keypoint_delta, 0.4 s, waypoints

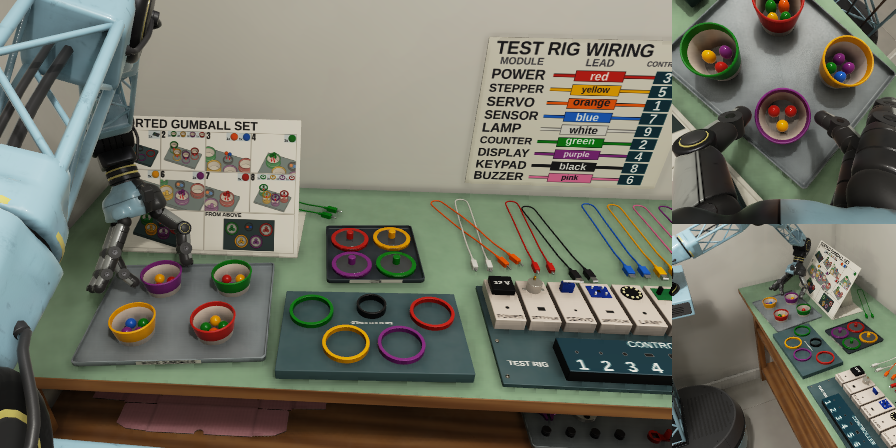R -348 624 800, 33 85 -42, -75 -3 -66, 87, tips 0 -57 176, 30 119 162, 0 53 178, -30 119 162. Camera 679, 1 54 84, 100 -1 0

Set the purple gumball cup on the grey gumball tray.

R500514499490500490510502510t500507500i500505495m500492500r500505495
